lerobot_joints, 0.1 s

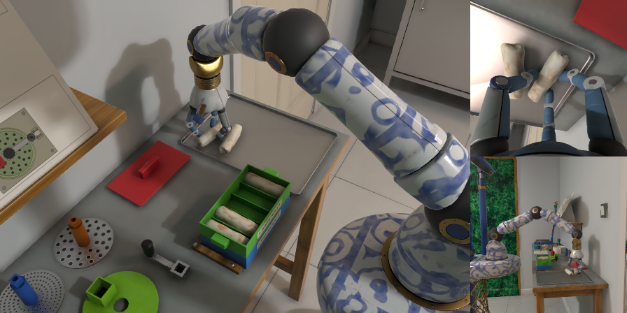R joints 2 56 -25 71 24 57 -19, 618 -157 23, 0 -1 -100, 98 -18 0, 35, tips 0 -26 146, 22 13 146, -21 13 146. Torso joints 523. Base. Camera 143 491 754, 37 -59 -72, -85 -52 -1
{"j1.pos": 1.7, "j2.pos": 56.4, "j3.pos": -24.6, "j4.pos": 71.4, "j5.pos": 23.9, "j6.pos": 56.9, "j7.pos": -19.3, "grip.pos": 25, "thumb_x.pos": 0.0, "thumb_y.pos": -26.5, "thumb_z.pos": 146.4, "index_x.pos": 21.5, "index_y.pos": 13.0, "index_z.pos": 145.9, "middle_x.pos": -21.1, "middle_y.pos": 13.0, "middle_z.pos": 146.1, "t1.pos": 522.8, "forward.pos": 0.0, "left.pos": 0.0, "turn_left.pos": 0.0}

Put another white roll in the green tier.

{"j1.pos": 1.7, "j2.pos": 56.3, "j3.pos": -24.6, "j4.pos": 71.5, "j5.pos": 23.9, "j6.pos": 56.9, "j7.pos": -19.3, "grip.pos": 13, "thumb_x.pos": 0.0, "thumb_y.pos": -21.4, "thumb_z.pos": 145.4, "index_x.pos": 18.1, "index_y.pos": 9.8, "index_z.pos": 145.1, "middle_x.pos": -17.2, "middle_y.pos": 9.8, "middle_z.pos": 145.2, "t1.pos": 522.8, "forward.pos": 0.0, "left.pos": 0.0, "turn_left.pos": 0.0}
